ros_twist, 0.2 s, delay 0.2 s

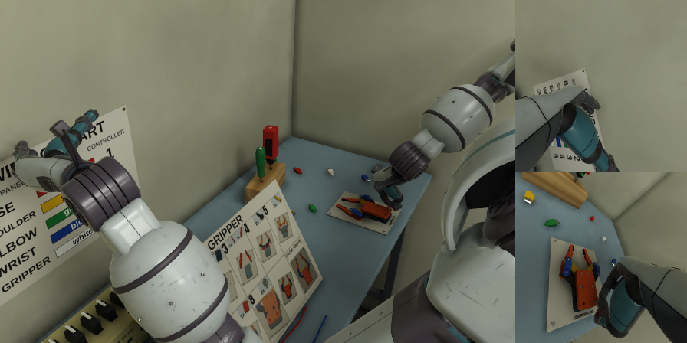R 336 -504 47, -23 -19 -95, 74 -67 -5, 0, tips 24 47 133, 27 68 136, 9 56 79. L 780 247 497, 64 -77 9, -72 -55 43, 119, tips 21 14 152, 30 -130 154, 6 -130 154. Base. Camera 83 677 868, 45 -72 -52, -85 -53 0

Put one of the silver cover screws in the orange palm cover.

right_twist: {linear: {x: 0.002, y: -0.002, z: 0.001}, angular: {x: -0.34, y: -0.10, z: 0.00}}
right_gripper: {position: 0.000}
right_thumb: {thumb_x: 0.000, thumb_y: 0.000, thumb_z: 0.000}
right_index: {index_x: 0.000, index_y: 0.000, index_z: 0.000}
right_middle: {middle_x: 0.000, middle_y: 0.000, middle_z: 0.000}
left_twist: {linear: {x: 0.000, y: 0.000, z: 0.000}, angular: {x: 0.00, y: 0.00, z: 0.00}}
left_gripper: {position: 0.119}
left_thumb: {thumb_x: 0.000, thumb_y: 0.000, thumb_z: 0.000}
left_index: {index_x: 0.000, index_y: 0.000, index_z: 0.000}
left_middle: {middle_x: 0.000, middle_y: 0.000, middle_z: 0.000}
cmd_vel: {linear: {x: 0.000, y: 0.000}, angular: {z: 0.00}}
